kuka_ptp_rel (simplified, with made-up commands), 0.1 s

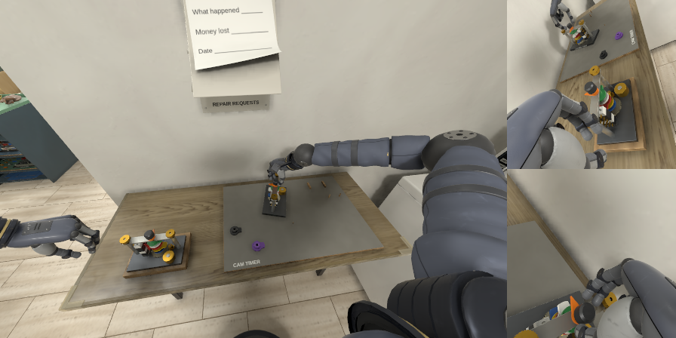R joints 101 60 -121 101 62 -37 48, 586 -303 1000, 1 1 -100, 98 17 1, 31, tips 14 23 124, 24 69 126, 6 69 126, -10 42 59, -22 41 53. L joints 76 74 -82 94 123 -66 -68, 483 329 1044, 1 -7 -100, -20 98 -7, 18, tips 15 -30 124, 24 -63 126, 6 -63 125, -10 -40 66, -21 -39 60. Torso joints 787. Base. Camera 130 -30 1508, 71 -27 -65, -35 -94 0

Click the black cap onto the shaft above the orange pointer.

R: GRIP(31.5)
R: SET_middle({middle_x 1.0, middle_y 0.4, middle_z 0.0})
R: SET_little({little_x -0.1, little_y 1.5, little_z -0.2})
L: GRIP(18.3)
